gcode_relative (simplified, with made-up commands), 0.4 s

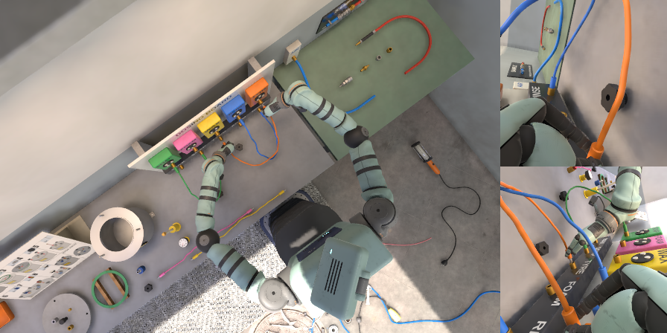R 643 -173 193, 42 1 -91, -4 100 0, 2, tips 12 29 104, 13 49 106, 5 38 52. L 642 57 61, 49 -1 -87, 3 100 0, 2, tips 11 -29 104, 13 -49 106, 5 -38 52. Base. Camera 422 56 1323, 6 -3 -100, -60 -80 -1

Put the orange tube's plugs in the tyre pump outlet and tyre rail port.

T1 G91 G1 X2.7 Y0.1 Z-0.2 A0.0 B0.0 C0.0 S0.0
T2 G91 G1 X2.4 Y0.5 Z0.1 A0.0 B0.0 C0.0 S0.0
